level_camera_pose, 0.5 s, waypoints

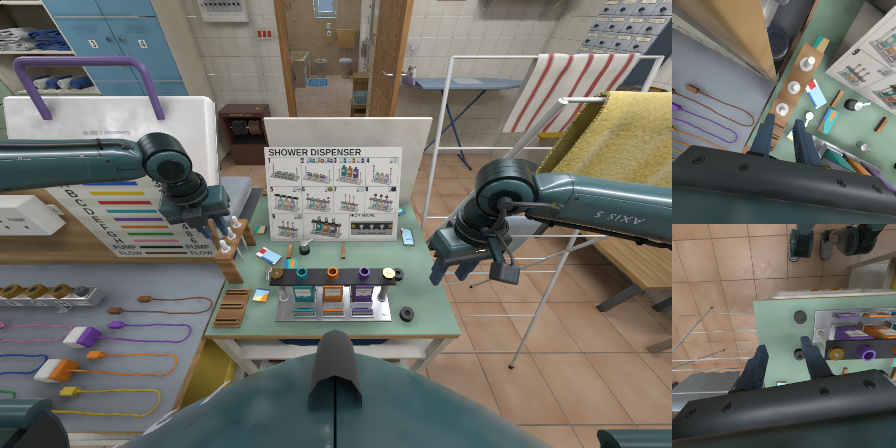R 222 379 250, 0 100 0, -98 0 -19, 46. L -281 372 368, -6 98 19, 96 0 27, 26. Base. Head 0 44. Camera 564, 0 69 72, 100 0 0
R556595313500600500402500481046 L430593342494598519596500527026 B500500500 E500500

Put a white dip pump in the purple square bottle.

L429606344494598520596500526026
